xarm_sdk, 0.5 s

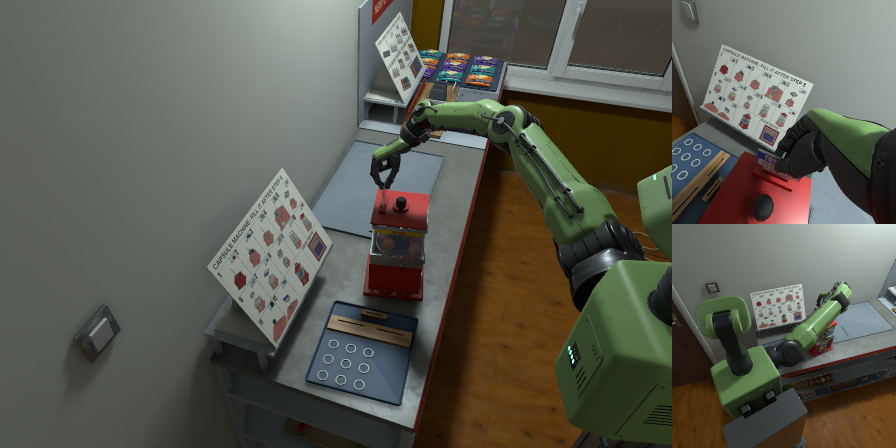R 435 -647 382, 0 30 -95, 99 -10 -4, 0, tips 15 40 125, 24 55 125, 6 55 126, -10 43 56. Base. Camera 447 433 1210, 9 -73 -67, -99 -10 -2
arm.set_servo_cartesian([435.4, -647.1, 381.6, -177.9, -17.4, 83.6])
arm.set_gripper_position(0)
arm.move_thumb(15.1, 40.5, 124.8)
arm.move_index(23.9, 55.1, 125.2)
arm.move_middle(5.6, 54.7, 125.5)
arm.move_ring(-10.4, 43.0, 56.1)
base.move(0.0, 0.0, 0.0)

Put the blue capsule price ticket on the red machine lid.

arm.set_servo_cartesian([437.3, -647.6, 371.4, -178.0, -16.2, 82.9])
arm.move_thumb(16.1, 52.2, 120.9)
arm.move_index(22.6, 49.2, 123.0)
arm.move_middle(5.3, 47.1, 121.7)
arm.move_ring(-10.4, 42.2, 56.7)
